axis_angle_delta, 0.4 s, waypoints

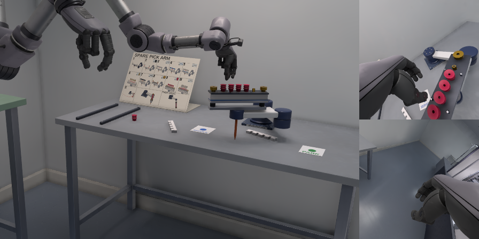R 479 -320 408, 0 1 -100, 100 -1 0, 32, tips 15 23 124, 23 71 125, 5 71 125, -11 40 66, -27 37 59. L 536 478 269, 1 0 -100, 5 -100 0, 37, tips 15 -21 124, 23 -73 125, 5 -73 125, -11 -40 66, -27 -38 60. Base. Camera 1105 -1107 564, -43 86 -28, 89 45 3

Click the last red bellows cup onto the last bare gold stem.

right position: 0.0 0.0 0.0; rotation: -0.74 -0.66 -0.13 0.1; gripper: 3.2; thumb: 0.0 -0.1 0.0; index: 0.0 -0.1 0.0; middle: 0.0 0.0 0.0; ring: 0.0 0.1 -0.1; little: 0.0 0.0 0.0
left position: -14.2 0.1 -3.7; rotation: -0.01 0.12 0.99 5.4; gripper: 3.8; thumb: 0.0 0.0 0.0; index: 0.0 0.0 0.0; middle: 0.0 0.0 0.0; ring: 0.0 0.0 -0.1; little: 0.0 0.0 -0.1
base: 0.0 0.0 0.0
